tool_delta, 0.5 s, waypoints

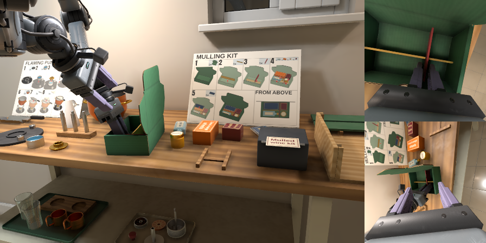R -199 131 680, 36 72 59, -8 66 -75, 65. L -211 300 829, 35 93 -6, -15 0 -99, 18. Base. Camera 336, -2 30 95, 100 6 0

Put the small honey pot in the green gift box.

R589504498511488443500 L503500472500500500500 B500500500
